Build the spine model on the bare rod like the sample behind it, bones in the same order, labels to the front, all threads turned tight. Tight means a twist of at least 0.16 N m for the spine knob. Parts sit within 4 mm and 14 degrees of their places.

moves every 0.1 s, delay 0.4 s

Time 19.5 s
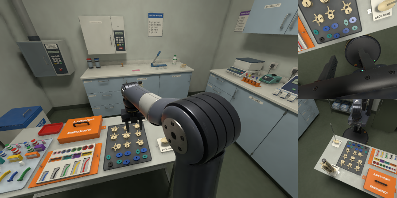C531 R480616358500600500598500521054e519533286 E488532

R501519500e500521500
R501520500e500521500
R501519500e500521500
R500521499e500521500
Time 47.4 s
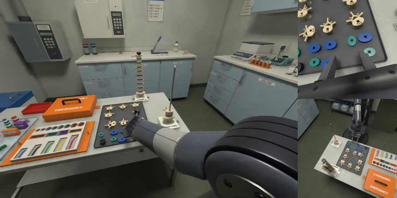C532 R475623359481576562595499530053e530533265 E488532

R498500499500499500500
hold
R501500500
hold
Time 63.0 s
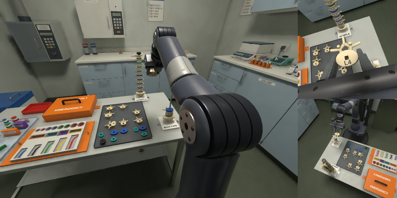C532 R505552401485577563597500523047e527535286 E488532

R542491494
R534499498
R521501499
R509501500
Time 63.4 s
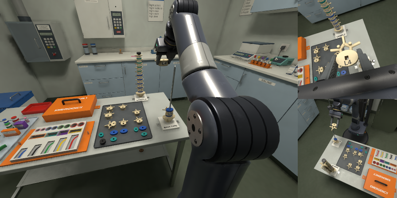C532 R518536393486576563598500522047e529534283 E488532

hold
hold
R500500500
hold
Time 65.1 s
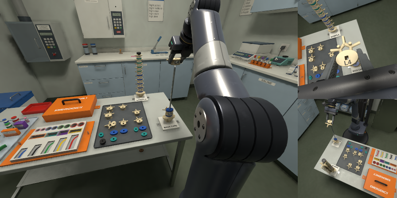C532 R530536392486577562598500522047e532534283 E488532

hold
R501502498
R500504498
R500505498
R500505499
R501505500
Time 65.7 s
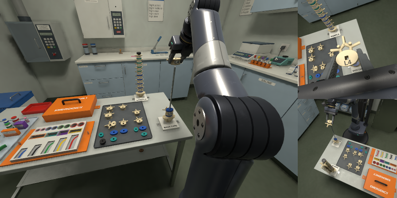C532 R530536392486577562598500522047e532535284 E488532

R501504500
hold
R500500499
hold
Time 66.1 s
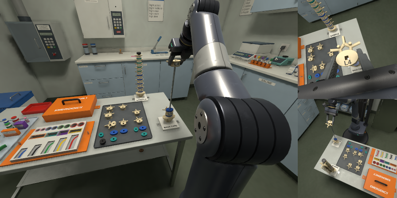C532 R530539392486577562598500522047e532534282 E488532

hold
R500505500
R500513500
R501524499
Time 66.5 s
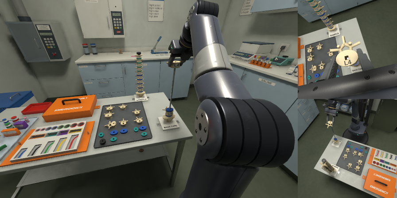C532 R530540392486577562598500522047e532534281 E488532

R501533499
R500542500
R500547500
R500551500
R500551500
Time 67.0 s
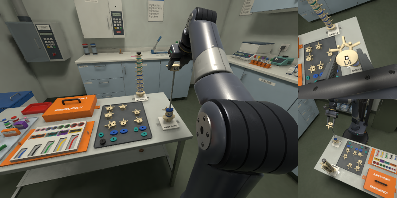C532 R531545392486577562598500522047e531534278 E488532

R500549500
R500549500
R501550500
R500549501
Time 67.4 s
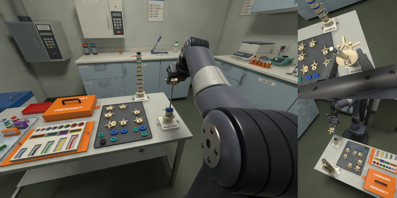C532 R531566392486577562598500522047e531533272 E488532

R500544501
R500536501
R500524501
R500514501500500500510
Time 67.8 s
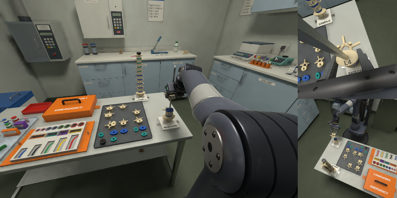C532 R531587392486577562598500522047e531533272 E488532

R500506501500500500509
hold
hold
hold
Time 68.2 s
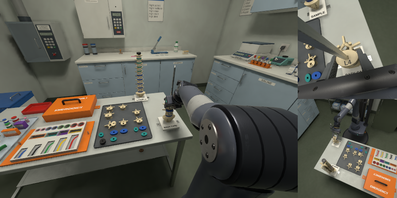C532 R531603392486577562598500521047e531533275 E488532

hold
R502498492
R503498484500500500495
R501498475
R495501471
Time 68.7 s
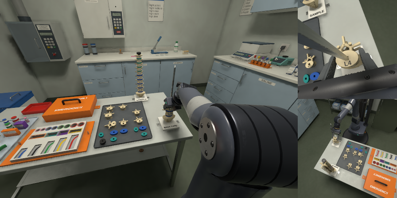C532 R530605392486577562598500521056e531533275 E488532

R480505475
R463511483
R453514488
R449515490500501500500
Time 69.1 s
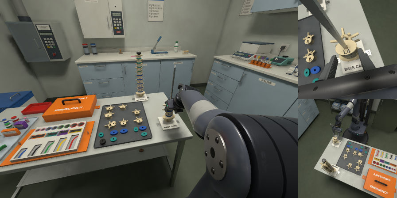C532 R530604382486577562598500521051e530533266 E488532

R448516491
R448516492
R448516493500500500500
R448517494
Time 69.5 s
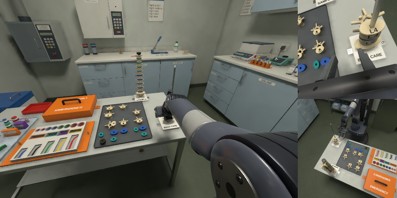C532 R514609377487577562598500521051e530533262 E488532

R448517495501501501500
R448517495
R450516496
R454515496
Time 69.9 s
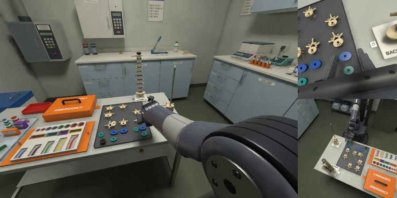C532 R488617373487577562598499521051e528533269 E488532

R466511497
R479506498501500500500
R491502499
hold
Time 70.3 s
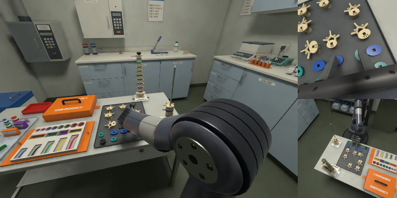C532 R469624371487577563598500520051e522534276 E488532

hold
hold
hold
hold
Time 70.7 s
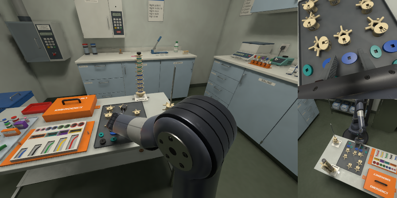C532 R461626370487576563598499520051e516535281 E488532

hold
R501499500
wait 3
R501503501
R501508503
R501513503
R501515503
R500512502
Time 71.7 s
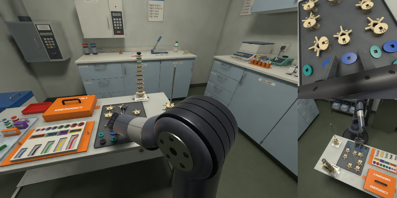C532 R461626370487576563598500521051e516535281 E488532

R500507501
hold
hold
R501499499500500500487
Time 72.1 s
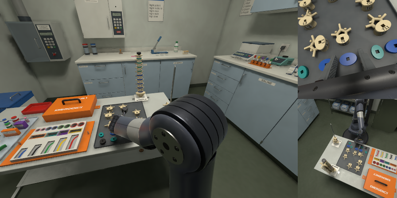C532 R461631371487576563598500521051e514536283 E488532

hold
R501500500
hold
R501499500
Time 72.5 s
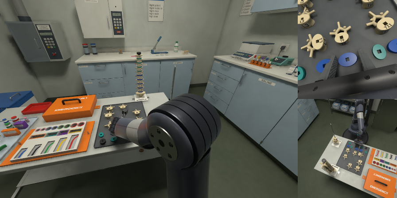C532 R461633372487576563598500521051e513536285 E488532

R501493500
R501485500500500501490
R502471501
R505459502
R510453503
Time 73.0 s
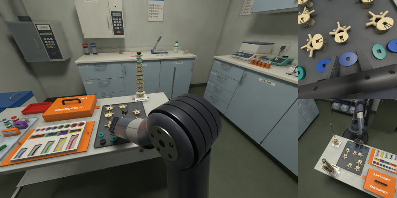C532 R461632372487577563598499521044e514536284 E488532

R516451505499500500500
R522452506
R526454507
R528456507
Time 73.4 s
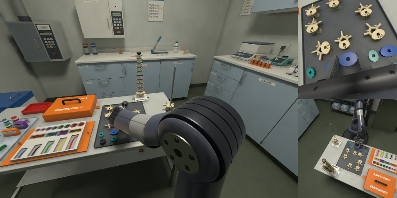C532 R462619372487576563598500521044e518535280 E488532

R529456508500499500500
R529457508
R529457508
R530456507
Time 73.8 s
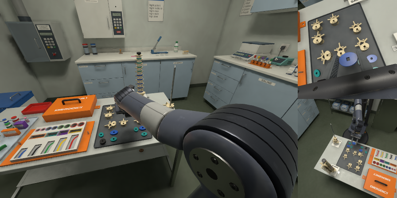C532 R472599376487577563598500520044e526533272 E488532

R530456507
R529456508
R529456508
R529457508
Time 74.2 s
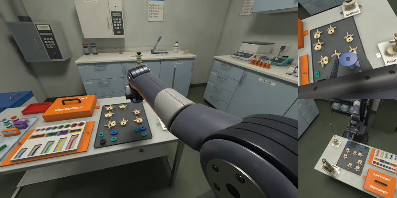C532 R484580379486577563598500521044e529533267 E488532

R529457508
R529458508
R530458508500499500500
R534462509
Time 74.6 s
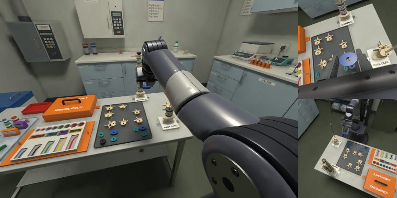C532 R498558383486577563598500521044e530533267 E488532

R539469511
R542481512
R541493512
R531499509
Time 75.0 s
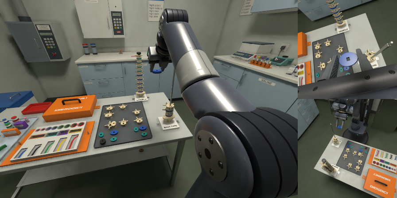C532 R510542386486577562598500522044e529533272 E488532

R520501505
R509501502
hold
R500500500
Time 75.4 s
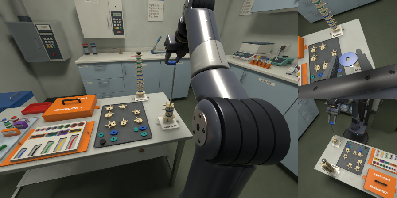C532 R527536391486577562598500522044e531534282 E488532

hold
hold
hold
R499500499
hold
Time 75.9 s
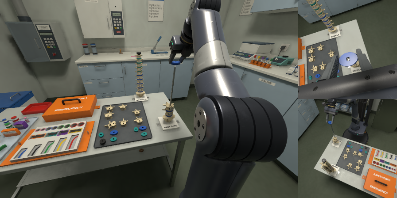C532 R531536392486577562598500522044e532534283 E488532

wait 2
R500501499
R500503499
R500504499
R500505500
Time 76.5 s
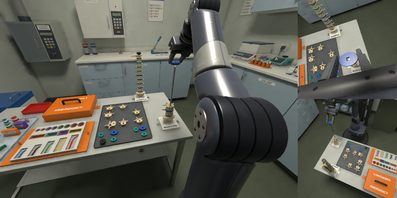C532 R530536392486577562598500522044e532534283 E488532

R500505500
R501505500
R501504500
hold
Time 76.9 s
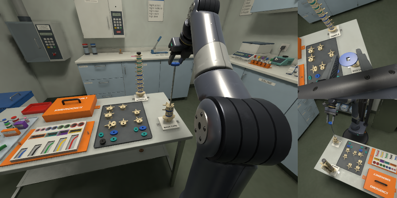C532 R530538392486577563598500522044e532534282 E488532

R500500499
hold
hold
R500506500
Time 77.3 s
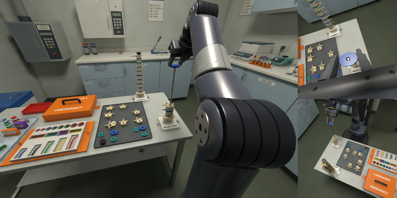C532 R530540392486577562598500522044e532534281 E488532

R500514500
R500526499
R500537500
R500546500
R500551500
R501552499
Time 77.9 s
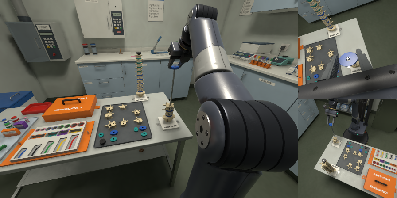C532 R530543392486577562598500521044e531534279 E488532

R500553500
R500553500
R500552500
R500547500
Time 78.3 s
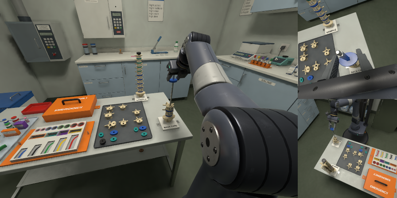C532 R530561392486577563598500522044e531533273 E488532

R500540500
R500527500
R501515500500500500510
R501506500500500500509
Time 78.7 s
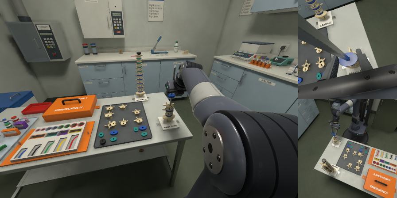C532 R530585392486577563598500521044e531533271 E488532

hold
hold
hold
hold
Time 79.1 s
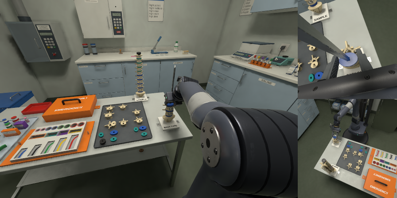C532 R530597392486577563598500521044e531533273 E488532

R501499492
R502499484500500500505
R501499475
R496501470
R480506475
R464512484500501500500
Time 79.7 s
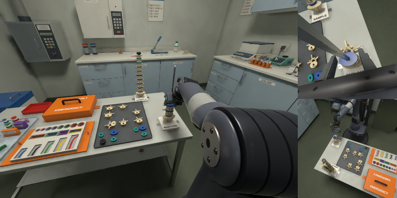C532 R531598391486577563598500521053e531533272 E488532

R454515491500502500500
R450515495
R448516499500501500500
R447515504500502500500
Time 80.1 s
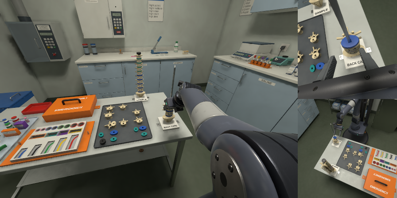C532 R527599380486577563598500521058e530533261 E488532

R448514508
R448513512500501501500
R449512516500502501500
R449511518
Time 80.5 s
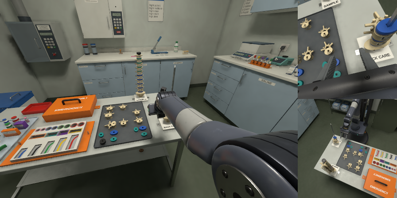C532 R506605378488576563598499519058e531533262 E488532

R449511518500501500500
R450511518500501500500
R449511518500501501500
R450511518500501501500
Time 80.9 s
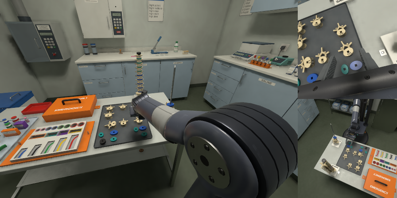C532 R483611382489577563599500517058e525533276 E488532

R449511518501501500500
R450511517501501500500
R452510517500501501500
R456509516500501501500
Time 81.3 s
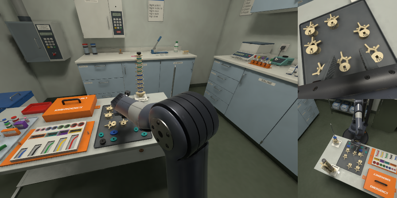C532 R458617391490577563599500515058e508540293 E488532

R468506511
R480503506
R491501503
hold
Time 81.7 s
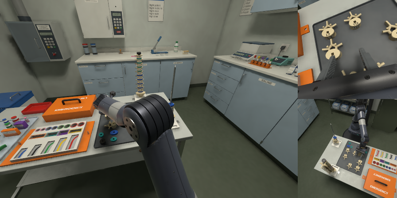C532 R438622398492577563599499513058e497547302 E488532

R501499500
hold
R501499500500501500500
hold
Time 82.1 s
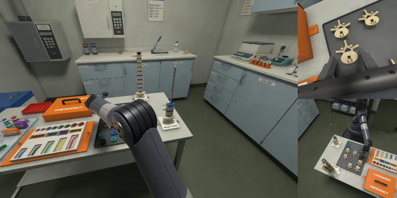C532 R428624401492577564599500513058e490553306 E488532

R501501500500499500500
R502505502500498500500
R502512504500498500500
R501520503
R501520502
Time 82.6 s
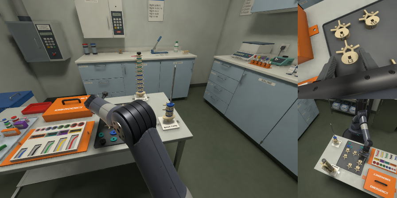C532 R428624402492577564599500512058e490553307 E488532

R501513501
R501506500
hold
hold
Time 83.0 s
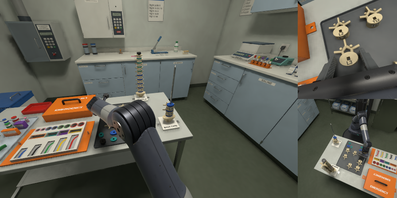C532 R428630403491577563599499515058e489555308 E488532

R501499499500500501481
hold
hold
hold
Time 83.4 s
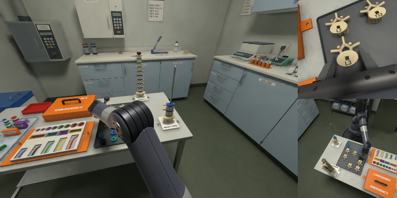C532 R428634403491577563599500515058e488556309 E488532

R501497500
R501491500
R502482500
R505468499500499500490
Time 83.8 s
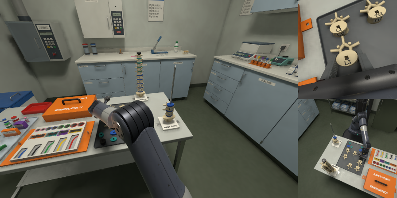C532 R428634403490577563599500515045e488556309 E488532

R509456498
R518450496
R526452495
R533455495500499500500
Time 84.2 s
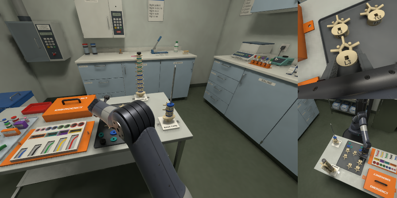C532 R428630403490577563599500515045e489555308 E488532

R538458494
R540461493500499500500
R541460493
R541461494500499500500
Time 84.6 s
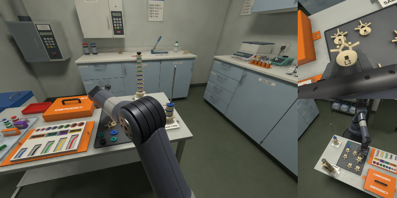C532 R435611402490577563599500516045e497548303 E488532

R541462494
R540462494
R541461494500499500500
R540461493
